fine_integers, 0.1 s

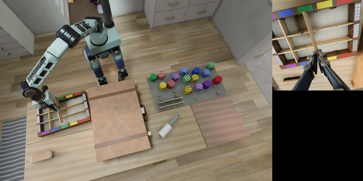R 459 -475 156, 17 0 -99, 6 100 1, 4. Base. Camera 918 -81 1116, -34 16 -93, 43 90 -1
45860,-47502,15643,852,29726,16,375,0,0,0

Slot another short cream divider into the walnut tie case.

45101,-50980,12611,1563,29624,-114,3,2,17,1
